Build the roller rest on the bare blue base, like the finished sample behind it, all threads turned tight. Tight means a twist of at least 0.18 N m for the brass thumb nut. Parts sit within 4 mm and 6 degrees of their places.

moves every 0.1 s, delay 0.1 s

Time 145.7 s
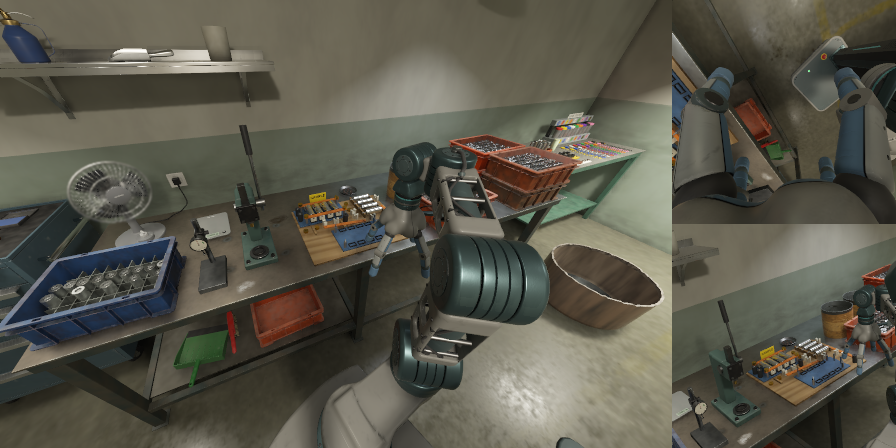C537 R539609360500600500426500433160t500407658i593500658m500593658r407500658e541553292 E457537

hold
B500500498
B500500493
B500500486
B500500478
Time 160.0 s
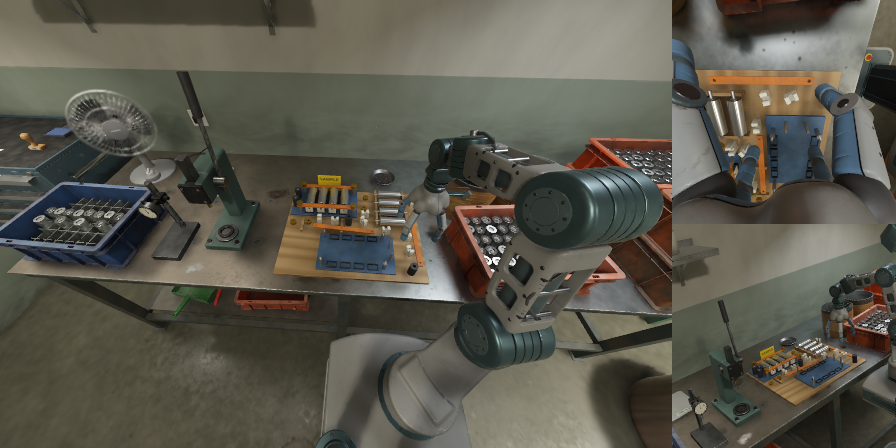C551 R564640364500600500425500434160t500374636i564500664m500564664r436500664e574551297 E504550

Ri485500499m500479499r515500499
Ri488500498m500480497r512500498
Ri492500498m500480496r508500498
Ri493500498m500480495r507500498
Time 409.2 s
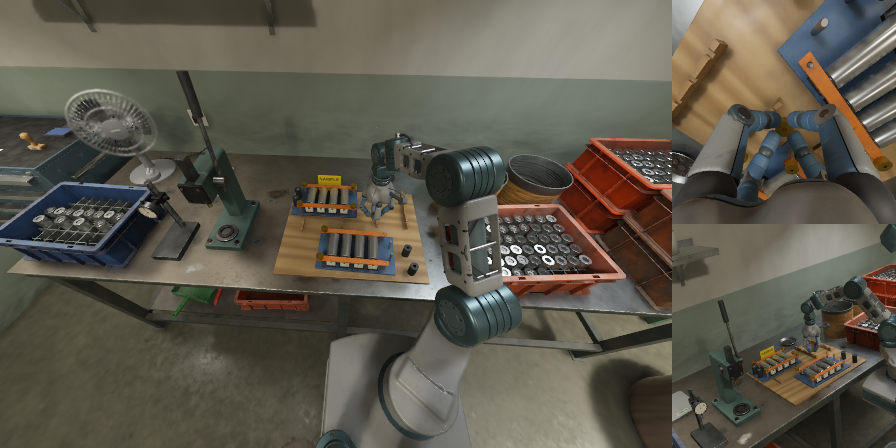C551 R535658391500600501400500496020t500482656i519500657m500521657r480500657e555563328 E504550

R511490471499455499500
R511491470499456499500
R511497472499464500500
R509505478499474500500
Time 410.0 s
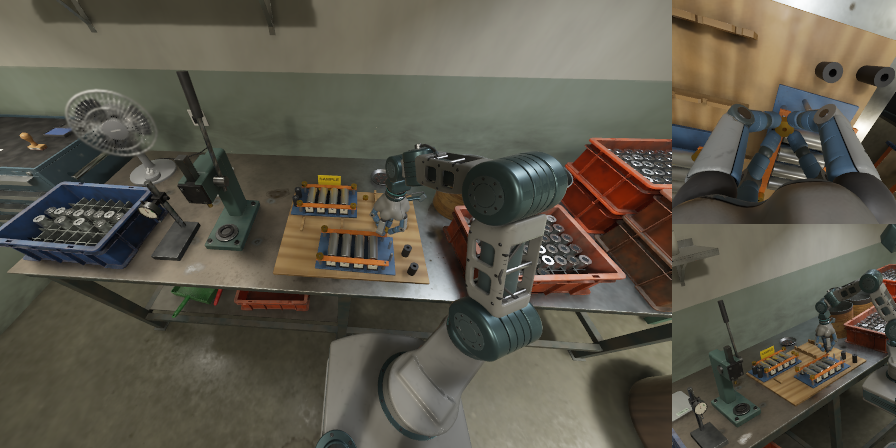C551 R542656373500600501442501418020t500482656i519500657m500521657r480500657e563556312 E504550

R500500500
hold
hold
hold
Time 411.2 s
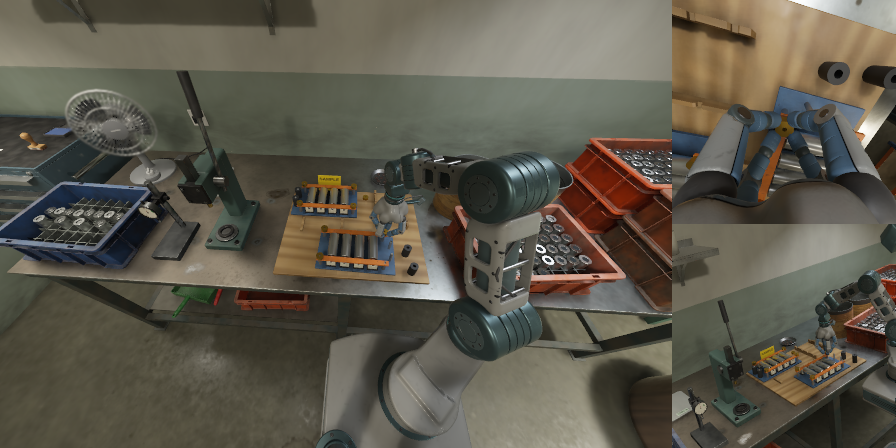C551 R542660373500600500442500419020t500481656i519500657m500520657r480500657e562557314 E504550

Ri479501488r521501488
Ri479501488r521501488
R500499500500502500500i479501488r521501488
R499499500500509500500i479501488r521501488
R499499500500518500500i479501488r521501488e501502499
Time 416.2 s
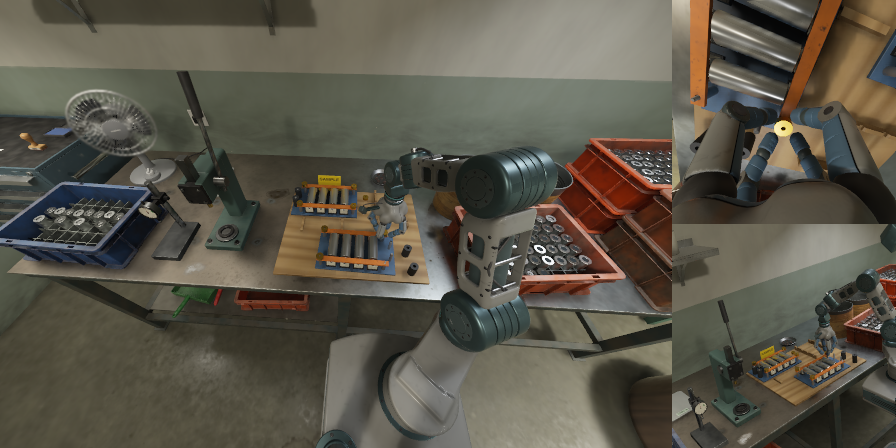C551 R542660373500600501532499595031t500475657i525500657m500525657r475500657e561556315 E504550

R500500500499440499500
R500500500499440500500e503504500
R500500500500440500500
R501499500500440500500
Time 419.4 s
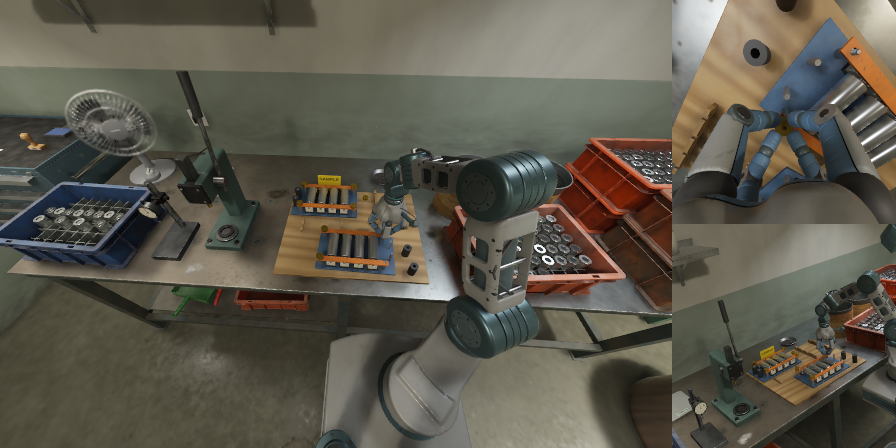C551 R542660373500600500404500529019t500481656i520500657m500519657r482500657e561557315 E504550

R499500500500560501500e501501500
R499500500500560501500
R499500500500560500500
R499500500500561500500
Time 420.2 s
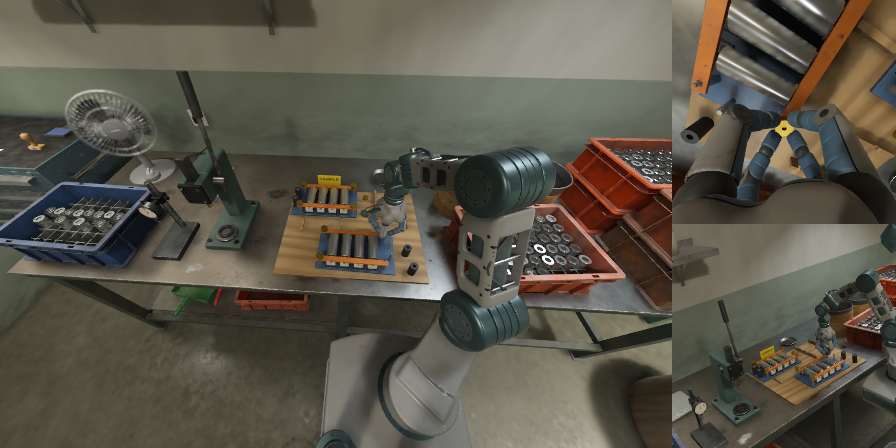C551 R542660373500600500558500582019t500481656i520500657m500519657r482500657e560555316 E504550

R499500501500560500500
R499500501501561500500
R499500501501561500500
R499500501501560501500
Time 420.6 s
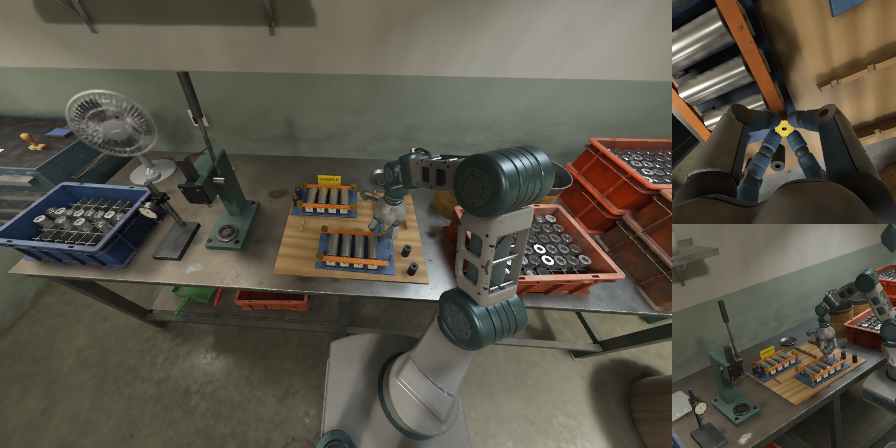C551 R542661373501600500598499518019t500481656i520500657m500519657r482500657e560555316 E504550

R500500501500560501500
R500500501500560500500
R500500501500557500500
R500500501501536500500
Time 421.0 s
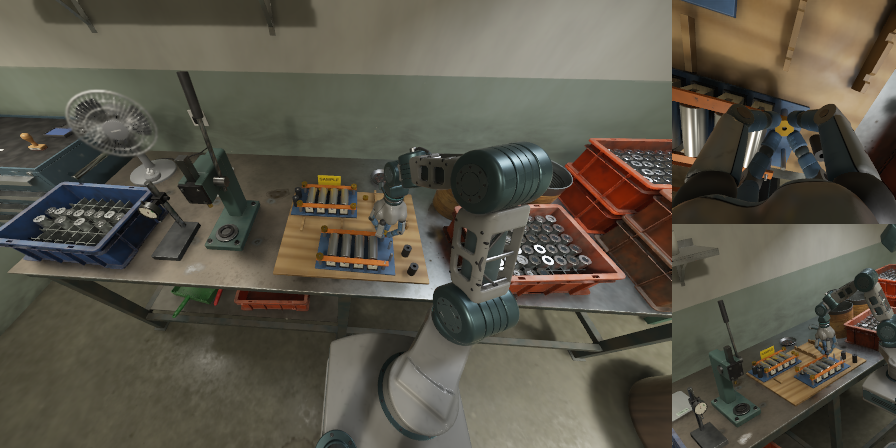C551 R542660373500600500569500428019t500481656i520500657m500519657r482500657e558554316 E504550

R500500501501513500500
R500500501500502500500
hold
hold
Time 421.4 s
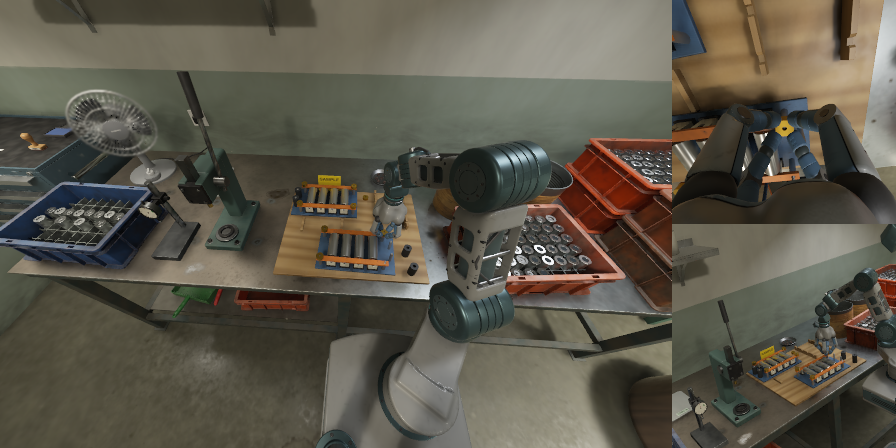C551 R542660373500600500551500414019t500481656i520500657m500519657r482500657e558554316 E504550

R500500501501498500500t500509496i483500492m501484492r516500492
Rt500503499i494500498m500494498r505500498
R501500501500497500500t500499500i501500500m500501500r499500500
R501500501500493500500t500497500i503500500m500503500r497500500
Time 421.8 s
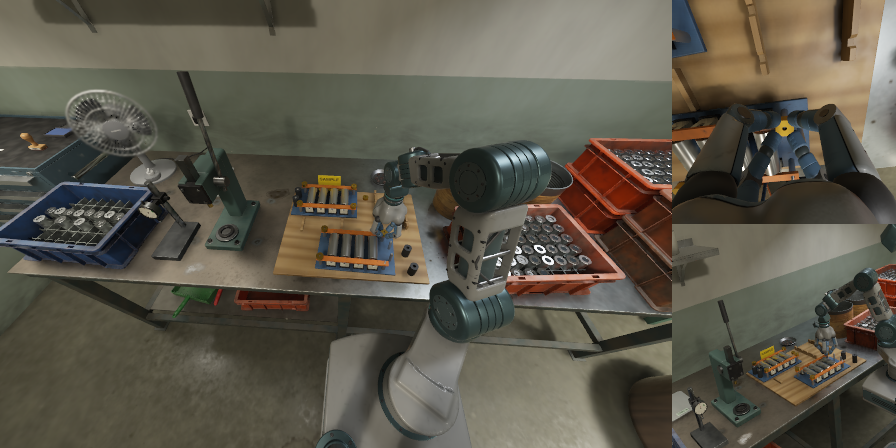C551 R542660373500600500552500415020t500481656i520500657m500520657r481500657e558554316 E504550

R501501501500473500500t500496499i504500499m500503499r497500499e505503499
R501500500500452500500
R501500500500442500500t500499500i502500500
R500500500500440500500
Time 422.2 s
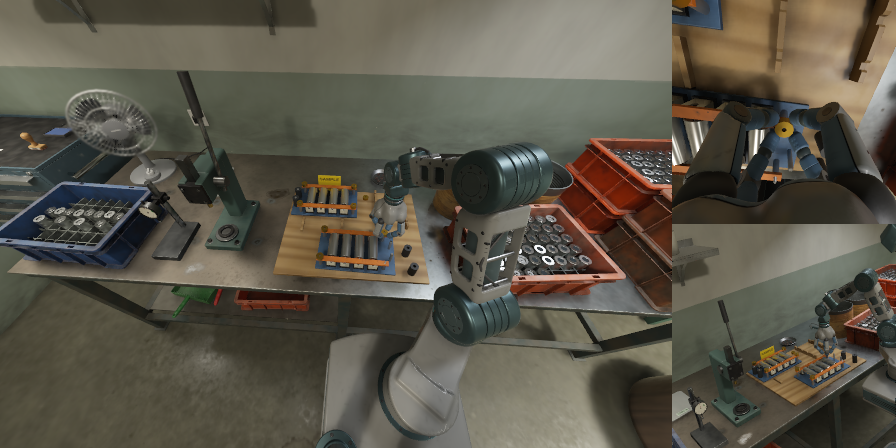C551 R542660373500600500580500440027t500477656i523500657m500523657r478500657e559554316 E504550

R500500500500440500500
R500500500500440500500
R500500500500440499500
R500500500500440499500
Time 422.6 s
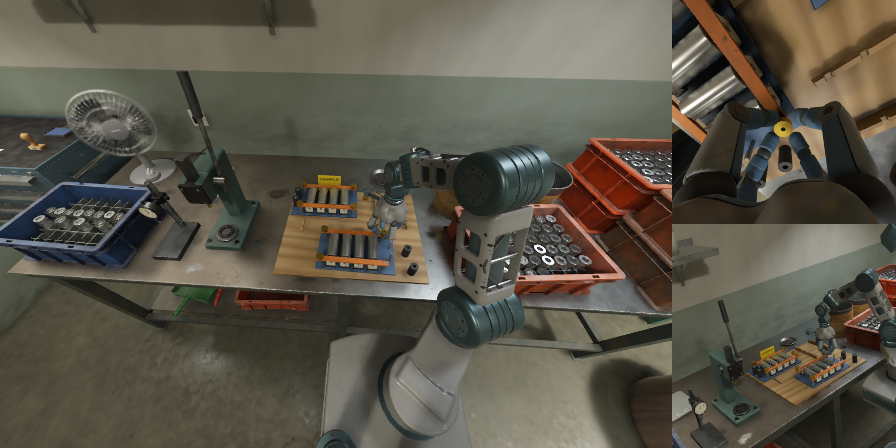C551 R542660373500600500597500524027t500477656i524500657m500523657r477500656e560555316 E504550

R500500500500440500500
R500500500500439500500t500499501m500501501r498500501
R500500500500439500500t500498501i501500500m500502501e504504499
R500500500500440500500
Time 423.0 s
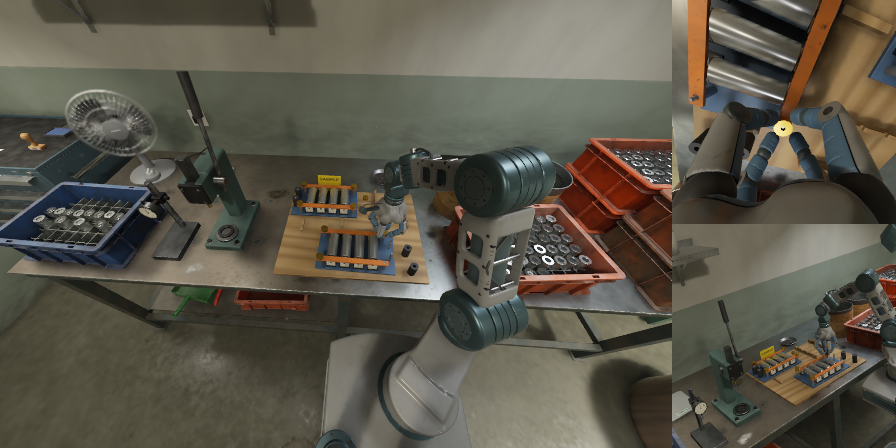C551 R542660373500600501532499595028t500477657i524500657m500524657r477500657e561556315 E504550

R500500500500440500500
R499500500500440499500t500499500
R499500500500440499500r499500500
R501499500500440499500
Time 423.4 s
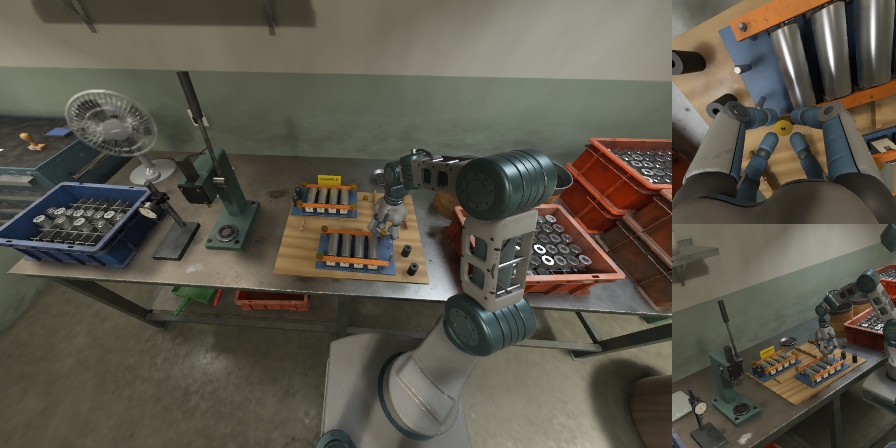C551 R542661373500600501447500585031t500475657i525500657m500525657r476500657e561557315 E504550

R501500500500440500500
R500500500499440500500
R500500500500440499500
R500500500500440499500e502504497
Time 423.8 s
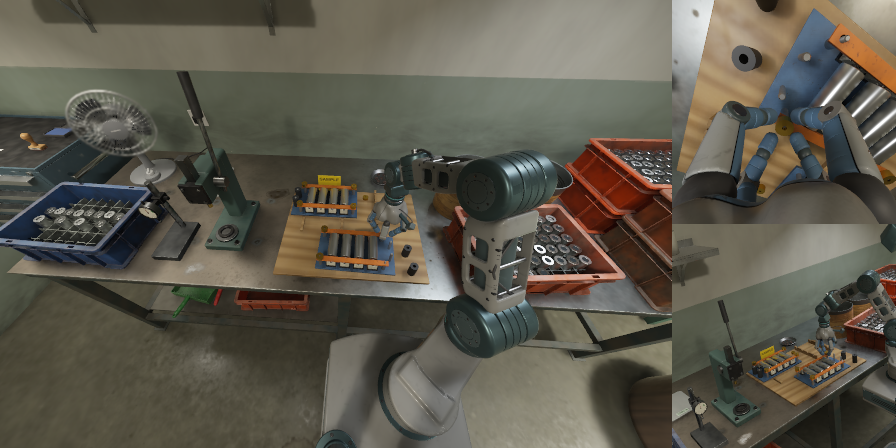C551 R542661373500600500403500523031t500475657i525500657m500525657r475500657e562557315 E504550

R500500499500440500500
R500500499500440500500
R499500500500440500500
R499500500500440500500
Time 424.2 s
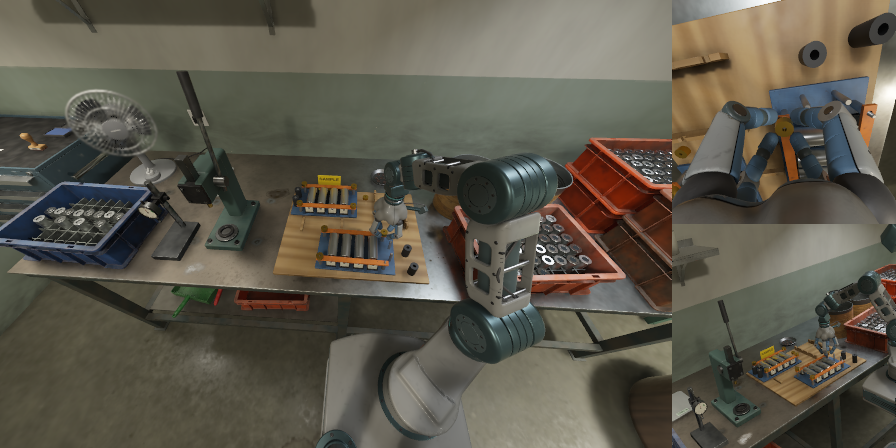C551 R542660373500600500428500431031t500475657i525500657m500525657r475500657e562558314 E504550

R501499500500440500500
R501499500500444500500
R500500500500464500500
hold
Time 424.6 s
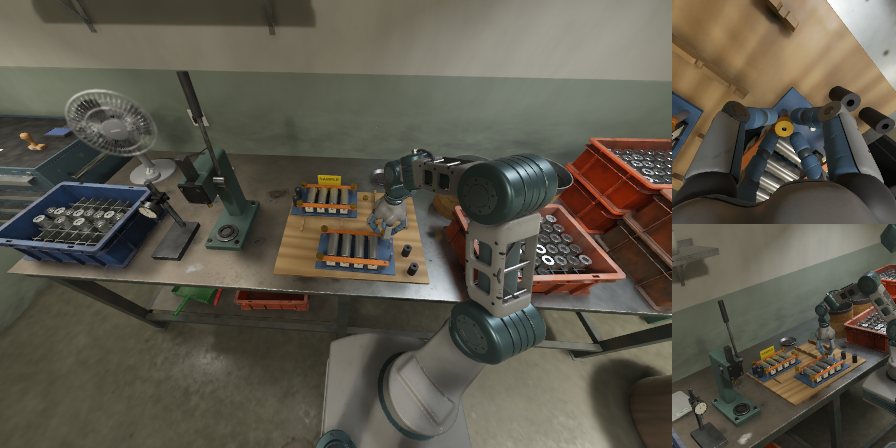C551 R542660373500600500501500400031t500475657i525500657m500525657r475500657e562558315 E504550

R500500500501498500500
hold
hold
R500500500500502500500t500504500i496500500m500495500r504500500
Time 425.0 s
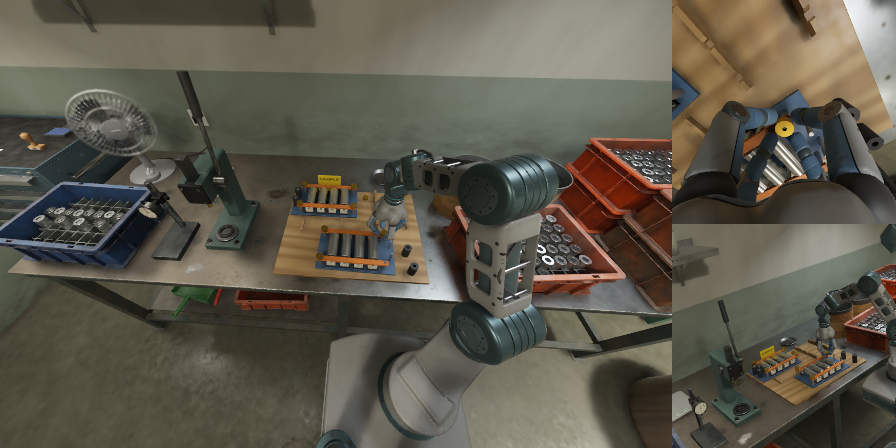C551 R542660373500600501507501400031t500475657i525500657m500525657r475500657e563558314 E504550

R500500500500507500500
R500500500500527500500t500504500i496500500m500495500r504500500
R500500500500548500500t500504500i495500500m500495500r504500500
R500500501500558500500t500504500m500499500r504500500e500502501
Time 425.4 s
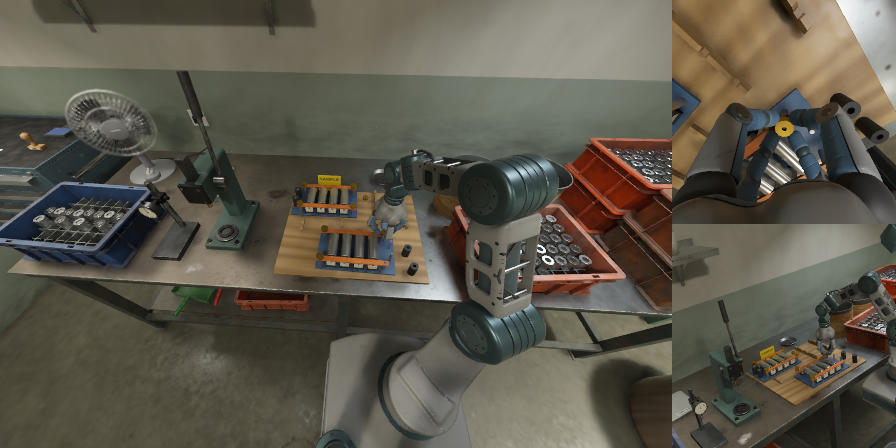C551 R542660373500600501489501401024t500479657i522500657m500521658r478500657e562558314 E504550

R500500501500560500500t500501500i499500500m500498499r501500500
R500500500500561501500t500505497i491500495m500489494r508500496
R499501500500561501500t500510494i483500491m500480490r517500491
R500500500500560500500t500514492i478500487m500475486r522500487
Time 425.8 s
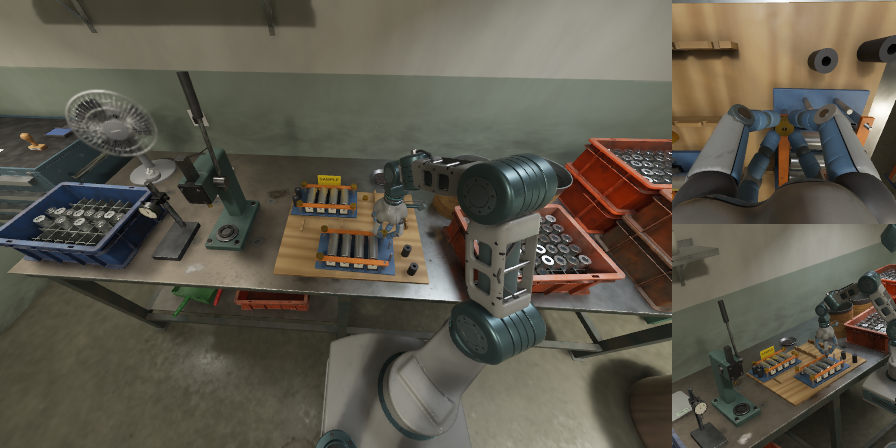C551 R542661373500600500411500454021t500480657i520500657m500520657r480500657e562558314 E504550

R500500501500560500500i479500488m500477487r521500488
R500500501500561500500r520500489
R500499501500561501500t500512494m500478488
R500499501500560501500
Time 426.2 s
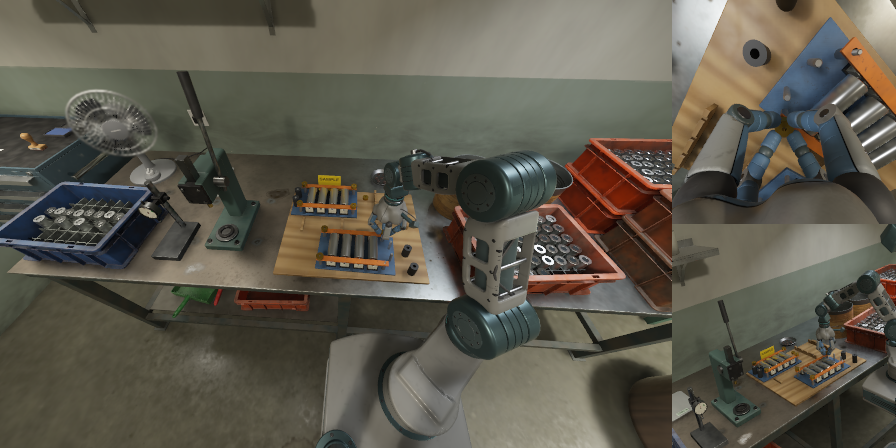C551 R542661373500600500404500529019t500481656i519500657m500519657r481500656e562557315 E504550

R500499501500560500500e500501500
R500499501500560500500
R500499501500560500500
R500499501500561500500
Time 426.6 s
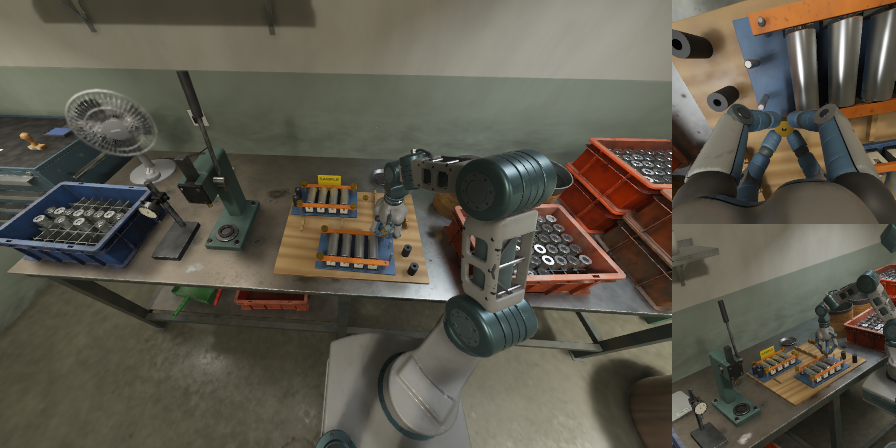C551 R542661373500600500473500596019t500481656i519500657m500519657r481500656e561556315 E504550

R500499501500561500500
R500499501501560500500
R500499501501560500500
R500499501501561501500
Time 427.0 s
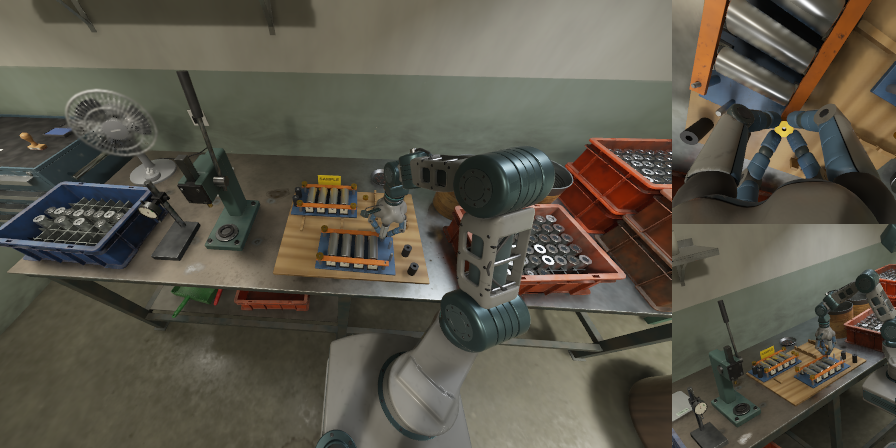C551 R542661373501600500557500582019t500481656i519500656m500519657r481500656e560555316 E504550

R500499501500561501500e501500501
R500499501500560500500
R500499501500560500500
R500499501501560500500
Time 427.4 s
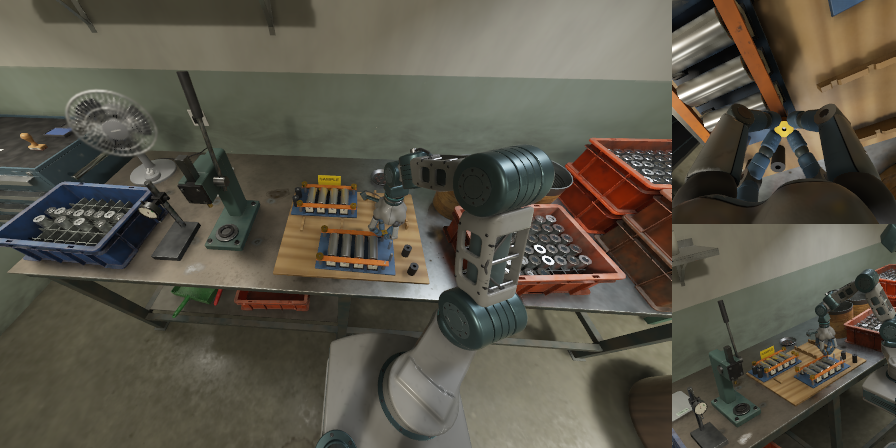C551 R542661373500600500600500507019t500481656i519500656m500519657r481500656e559555316 E504550

R500499501501560500500
R500499501500561500500
R500499501500557500500e500500500
R500499501501536500500
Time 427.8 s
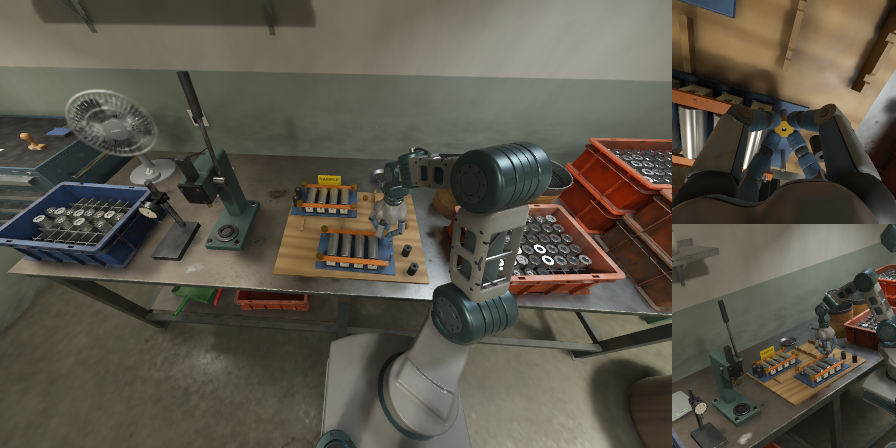C551 R542661373500600500568500427019t500481656i519500656m500519657r481500656e558554316 E504550

hold
R500499501500502500500
hold
hold
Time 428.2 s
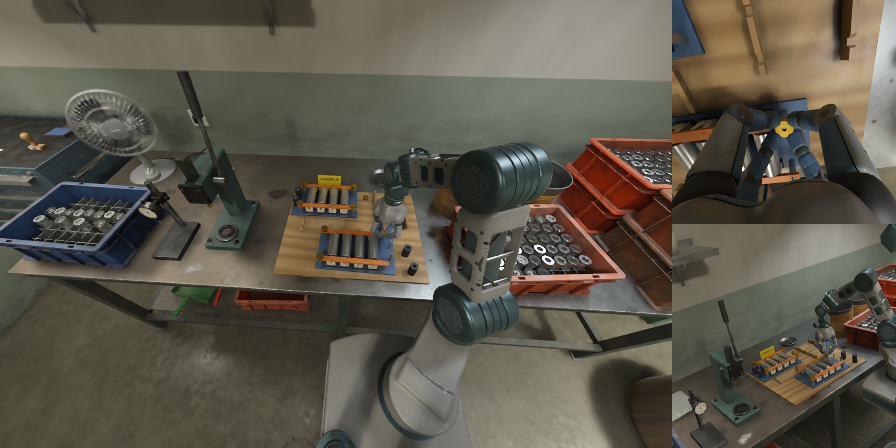C551 R542661373500600500551500414019t500481656i519500656m500519657r481500656e559554316 E504550

R500499501500498500500t500509495i484500492m500483491r515500492
R500499501500497500500t500503499i495500498m500494498r505500498
R500499501500497500500t500499500i501500500m500501500r499500500
R500499500501493500500t500497500i503500500m500503500r497500500
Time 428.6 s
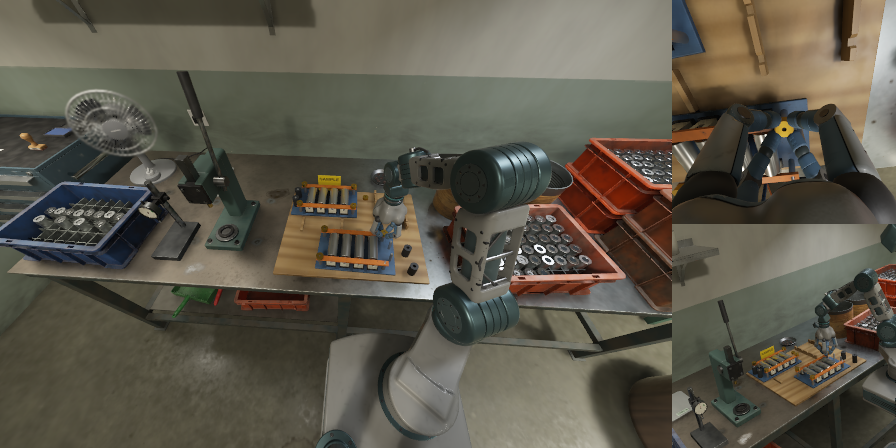C551 R542661373500600500552500415019t500481656i519500657m500520657r481500657e559554316 E504550

R500500500500473500500t500497500i503500500m500503500r497500500
R500500500500452500500t500497500
R500500500500441500500t500499500
R501500500500439500500
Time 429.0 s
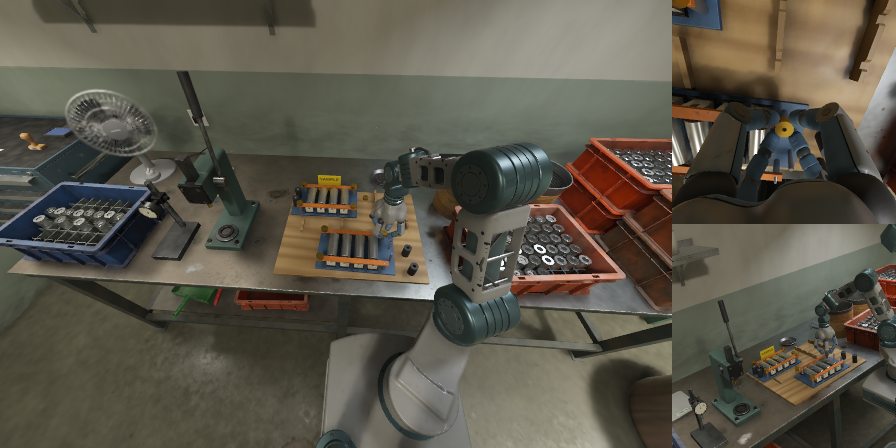C551 R542661373500600500586500449027t500478656i522500657m500523658r477500657e559555316 E504550

R500500500500439500500
R500500500500440500500t500499500i501500500m500501499
R500500499500440499500t500498500i502500500r499500500
R500500500500440499500t500498501r499500500
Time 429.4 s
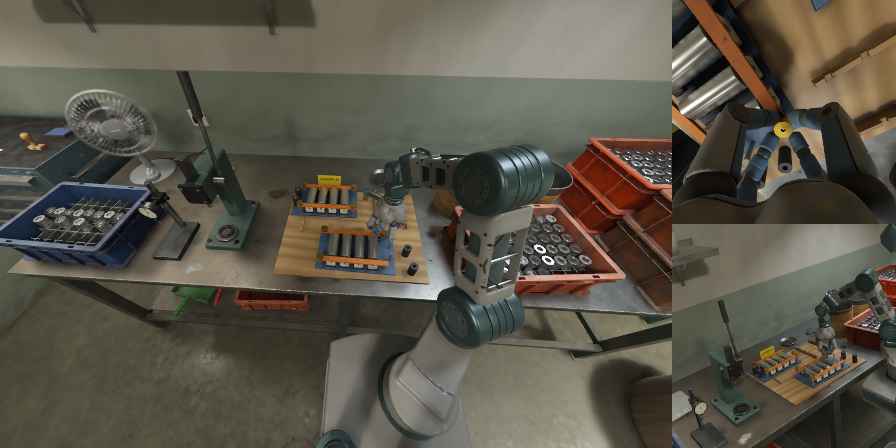C551 R542661373500600500594500535027t500477656i523500657m500524657r477500657e560555316 E504550

R500500500500440500500m500501500
R500500500500439500500t500499501r499500501
R500500500500439500500r499500500e504504499
R500500500500440499500
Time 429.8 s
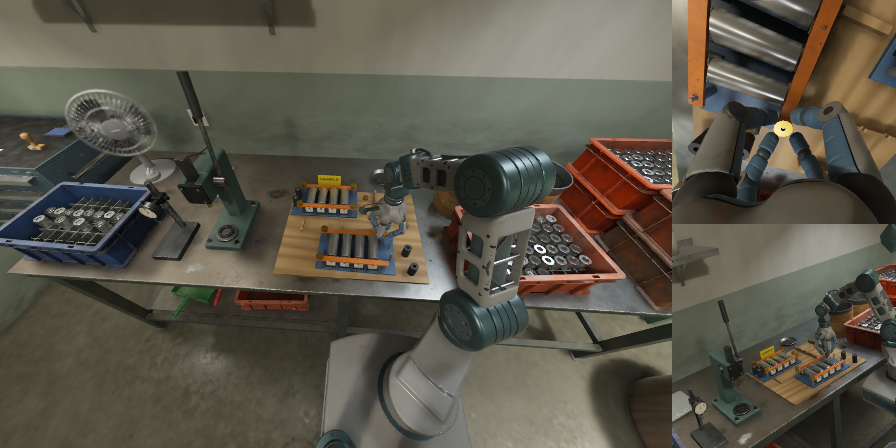C551 R542661373500600501531499595030t500475657i525500657m500524657r476500657e561556315 E504550

R501500500500440500500i501500500r499500500
R500500500499440500500
R500500500500440499500
R500500500500440499500
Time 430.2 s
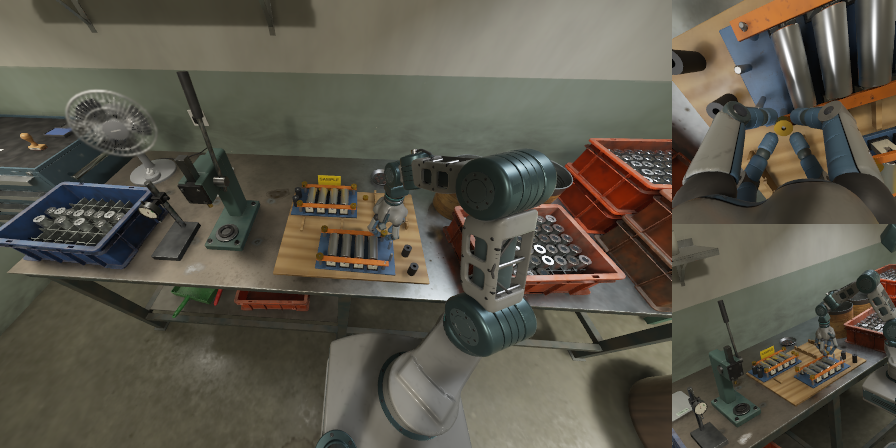C551 R542661373500600500456500590030t500475657i525500657m500525657r475500657e561557315 E504550

R500499500500439500500
R500500500500439500500
R500500500500440500500
R499500500500440499500e502504497
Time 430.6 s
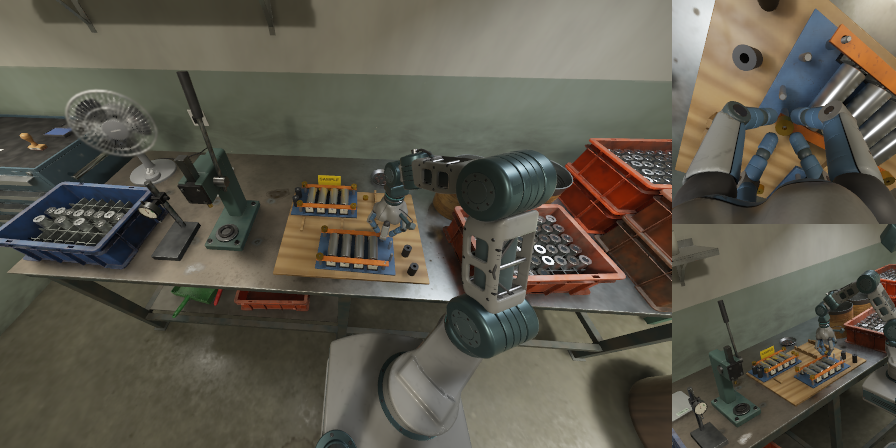C551 R542661373500600500401500511030t500475657i525500657m500525657r475500657e562557315 E504550

R500500500500440499500
R501500499500440500500
R500499500500440500500
R500500500500439500500
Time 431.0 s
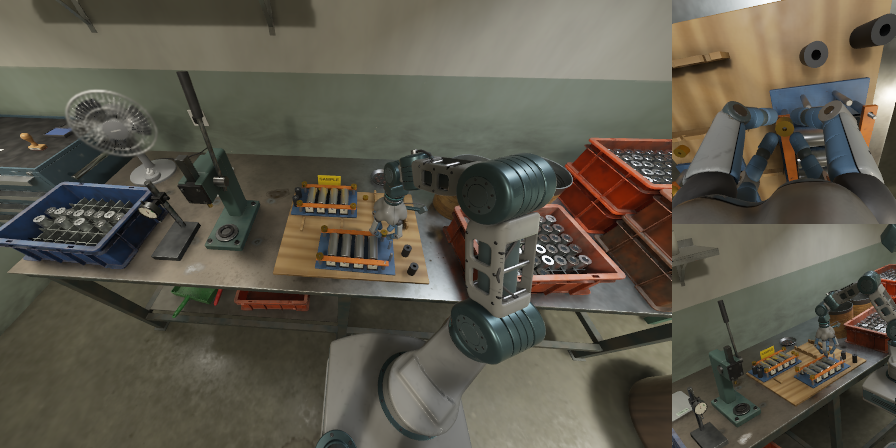C551 R542661373500600500428500430030t500475657i525500657m500525657r475500657e562558315 E504550

R500500500500439500500
R500500500500444500500
R500500500500465500500
R500500500500487500500
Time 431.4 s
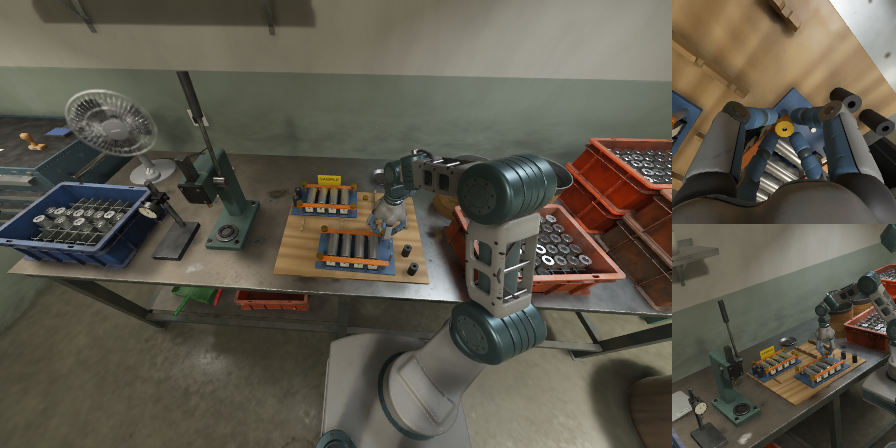C551 R542661373500600500496500400030t500475657i525500657m500525657r475500657e562559315 E504550

hold
hold
R500500500501502500500t500505500i496500500m500496500r505500500
R500500500501507500500
